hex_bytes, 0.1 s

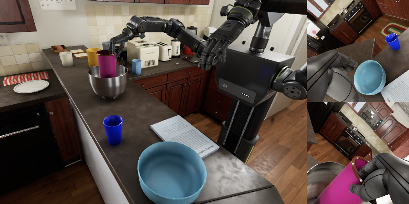R -181 265 869, -23 96 -17, -79 -28 -55, 0, tips 14 33 104, 17 44 106, 3 40 102, -9 41 102, -22 51 92. L 185 157 500, 0 100 0, 82 0 58, 81, tips 13 10 103, 18 -89 104, 3 -89 105, -11 -90 102, -24 -88 86. Camera 1609, 3 52 85, 100 -5 0

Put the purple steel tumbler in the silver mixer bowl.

8027EB84D800800800FFF800800800800800800800800800800800800800800800800800800800800800000800800800800800800800800800800800800800800800
